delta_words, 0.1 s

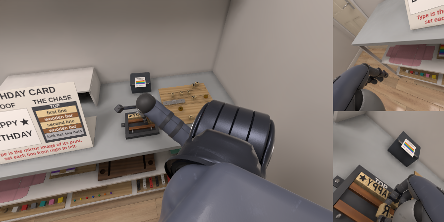R -106 593 489, 0 100 0, -19 0 98, 11, tips 16 28 124, 16 64 125, 7 45 63, -10 43 56, -22 42 51. L -600 554 1, 0 100 0, 87 0 -49, 96, tips 15 12 123, 21 -106 124, 4 -106 125, -13 -107 122, -28 -104 102. Base. Head -60 48. Camera 653, 0 75 67, 100 0 0

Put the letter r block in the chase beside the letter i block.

R down 7 close 11t501511497i501490497m500500500r500499500l501500500 L right 0 B500500500 E500500
